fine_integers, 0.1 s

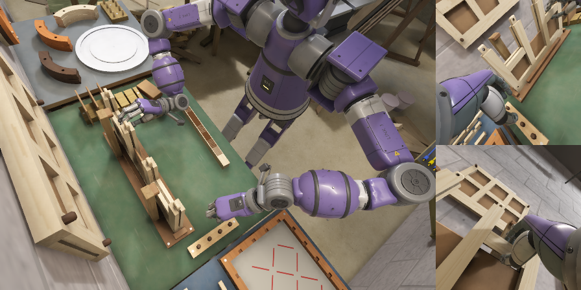R 488 -247 184, 92 -17 -35, 34 -5 94, 28, tips 15 25 124, 24 67 125, 6 68 125, -10 43 56. L 453 204 182, 0 0 -100, -82 57 0, 42, tips 15 -18 124, 24 -76 125, 6 -75 125, -10 -40 66. Base. Camera 689 253 927, -45 -26 -85, -70 70 15
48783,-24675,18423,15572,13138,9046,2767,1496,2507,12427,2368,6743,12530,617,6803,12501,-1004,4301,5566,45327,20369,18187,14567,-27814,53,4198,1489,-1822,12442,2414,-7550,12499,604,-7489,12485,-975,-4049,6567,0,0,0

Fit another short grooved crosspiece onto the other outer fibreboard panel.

48780,-24677,17817,15604,13157,9012,1273,1602,4014,12086,2265,5863,12311,589,5896,12184,-1003,4309,5569,45342,20380,18203,14571,-27814,57,4183,1480,-1862,12443,2413,-7554,12496,601,-7492,12481,-973,-4049,6576,0,1,0
